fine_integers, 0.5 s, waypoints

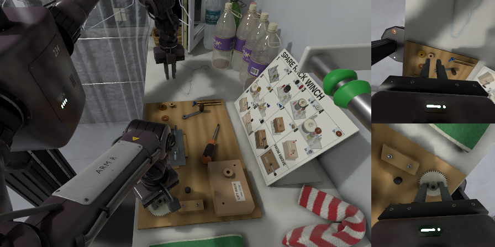R 358 -202 36, 0 0 -100, -82 -57 0, 33. L 412 270 155, 0 0 -100, 98 18 0, 16. Base. Camera 411 -460 626, 6 69 -72, 100 -9 0
35834,-20249,3577,27768,-14599,-21,3283,41210,27019,15545,20120,24104,17,1601,0,0,0

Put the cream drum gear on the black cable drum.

35834,-20249,3377,27912,-14511,-76,107,41155,27076,15516,20122,24134,96,1601,-17,12,1
